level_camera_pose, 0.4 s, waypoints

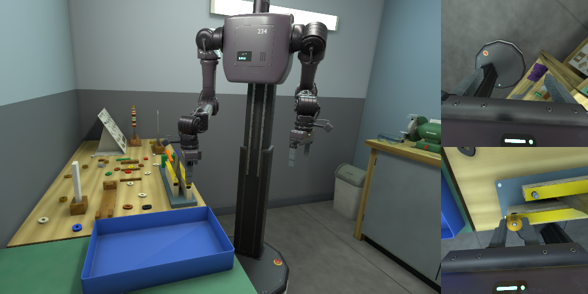R -106 368 897, 0 100 0, -28 0 96, 26. L 317 282 911, 0 100 0, -68 0 -73, 110. Base. Camera 1252, 1 26 97, 100 -5 0
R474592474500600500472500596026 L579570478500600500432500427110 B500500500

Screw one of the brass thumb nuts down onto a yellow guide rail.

R473592474500600500552500586000
